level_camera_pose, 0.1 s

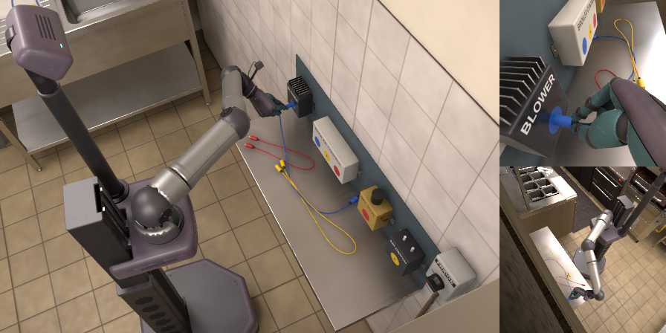R 5 1422 1190, 63 71 31, 36 9 -93, 0, tips 17 40 125, 23 56 127, 7 44 65, -10 41 58, -21 40 52. Base. Camera 1541, -7 84 54, 100 9 0
R501856548563571531536509407000t500500500i500500500m500500500r500500500l500500500 B500500500

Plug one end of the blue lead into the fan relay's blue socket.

R504855549563570533537510408000t500515495i496480493m500500498r500500499l500501499
